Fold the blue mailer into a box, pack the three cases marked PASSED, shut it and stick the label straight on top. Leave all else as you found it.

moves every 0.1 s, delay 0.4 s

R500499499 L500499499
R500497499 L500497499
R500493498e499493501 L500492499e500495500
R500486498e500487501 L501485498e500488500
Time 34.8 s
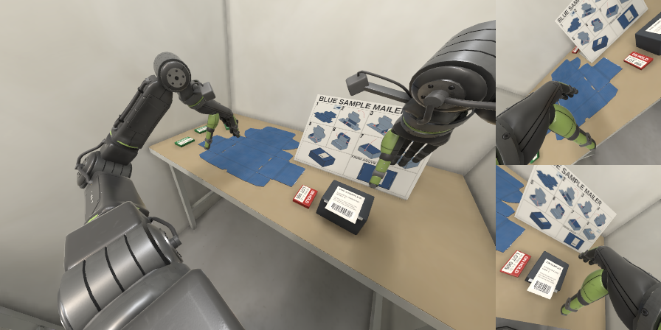C536 R575555318500600500572500570096t515488623i521606624m504606625r487607622l472604602e598520235 L483562366500600500429500429096t515512623i521394624m504394625r487393622l472396602e415565327 E545536

R501480499e500481501 L501480498e500482500
R501476499e498478501 L500476499e500478500
R500473499e497476501 L500472499e500475500
R499474498e498477501 L500473498e500476500
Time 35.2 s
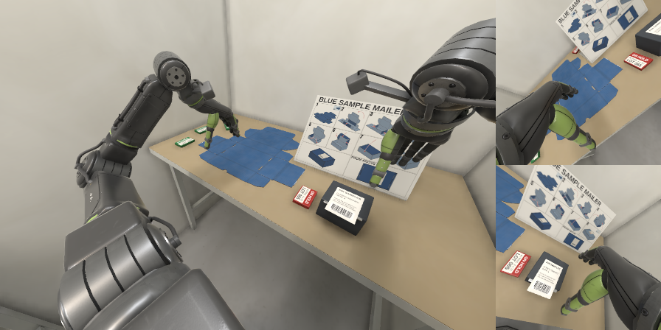C536 R575554318500600500571500570096t515488623i521606624m504606625r487607622l472604602e598520235 L483561366500600500429500429096t515512623i521394624m504394625r487393622l472396602e415565327 E545536

R500477498e499478501 L500477498e500479500
R501479498e499479501 L500479499e500481500
R500479499e499480501 L501478499e500481500
R500478499e499479501 L500477499e500480500
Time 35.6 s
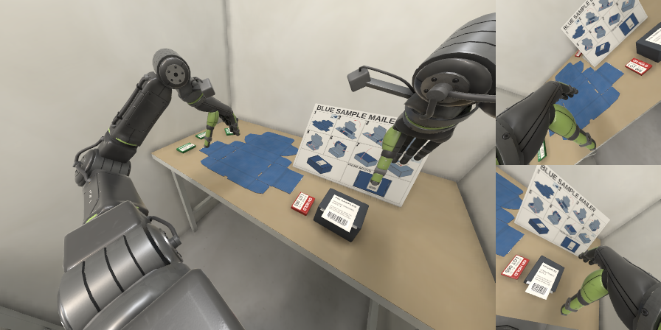C536 R575553318500600500571500570096t515488623i521606624m504606625r487607622l472604602e597519235 L483560366500600500429500429096t515512623i521394624m504394625r487393622l472396602e415563327 E545536

R500478499e499479501 L500478499e500481500
R500479498e499479501 L500479498e500482500
R500480498e500480501 L500480498e500483500
R500478498e499479501 L500478498e500481500
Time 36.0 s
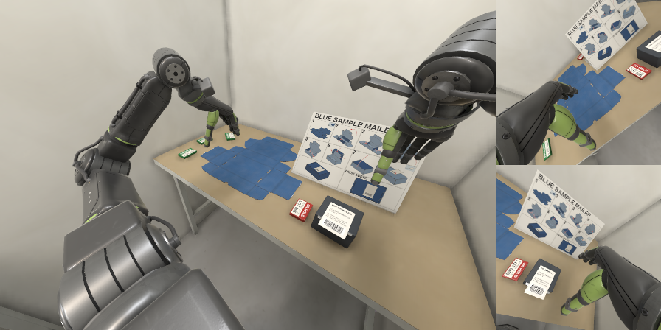C536 R575553318500600500571500570096t515488623i521606624m504606625r487607622l472604602e597519235 L483560366500600500429500429096t515512623i521394624m504394625r487393622l472396602e415563327 E545536

R500478498e499479501 L500477499e500480500
R500478498e499479501 L500477498e500480500
R500481498e500480501 L500481498e500483500
R500486498e501483502 L500486498e501489500
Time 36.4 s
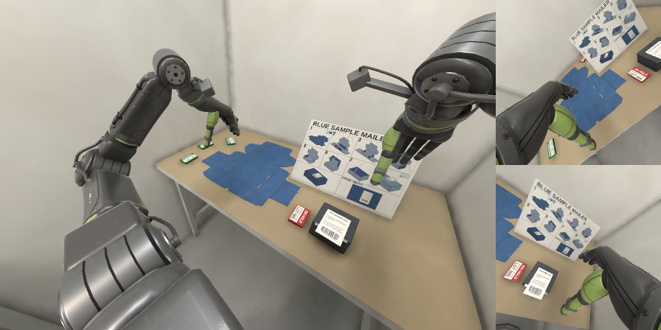C536 R575553318500600500571500570096t515488623i521606624m504606625r487607622l472604602e597519235 L483560366500600500429500429096t515512623i521394624m504394625r487393622l472396602e415564327 E545536

R500493499 L500492499
hold
L500499498
hold
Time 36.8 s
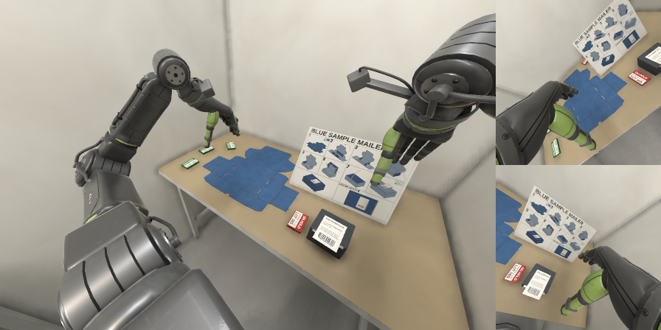C536 R575554318500600500572500570096t515488623i521606624m504606625r487607622l472604602e597520235 L483562366500600500429500429096t515512623i521394624m504394625r487393622l472396602e415565327 E545536

hold
hold
L501500500
R500498498 L502505505500499499500
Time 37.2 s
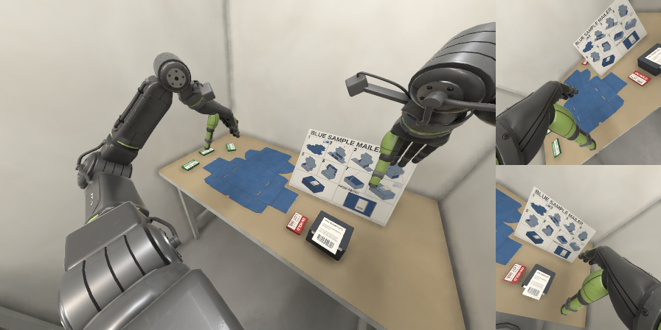C536 R575555318500600500572500570096t515488623i521606624m504606625r487607622l472604602e597520235 L483562366500600500429500429096t515512623i521394624m504394625r487393622l472396602e415566327 E545536

L503514511499497497500
L506524518499495496500e508524502
L511534523499495496500e514532504
L518542526499495496500e517536503
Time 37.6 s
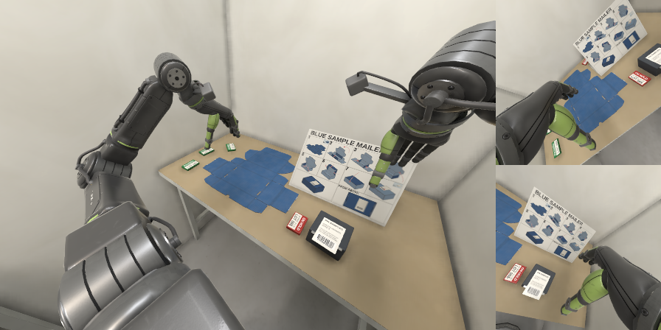C536 R575555318500600500571500570096t515488623i521606624m504606625r487607622l472604602e597520235 L483563367501600500430501429096t515512623i521394624m504394625r487393622l472396602e415566327 E545536

L525549526500495496500e521539502
L534553523501497497500e526541502
L543555518502499498500e532540503
L551552511503501498500e536537502
